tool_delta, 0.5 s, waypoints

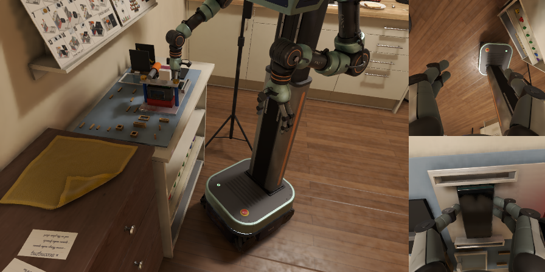R -130 748 1344, -2 100 -2, -20 -3 -98, 57, tips 0 -38 145, 12 36 146, -12 37 147. L 240 567 786, 0 100 0, -57 0 82, 100, tips 0 60 146, 12 -58 147, -12 -58 147. Base. Camera 789, 2 63 77, 100 -2 0

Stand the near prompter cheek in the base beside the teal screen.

R492500471500500500487t500509500i500491500m500491500 L500500500500500500501t500499500i500500500m500500500
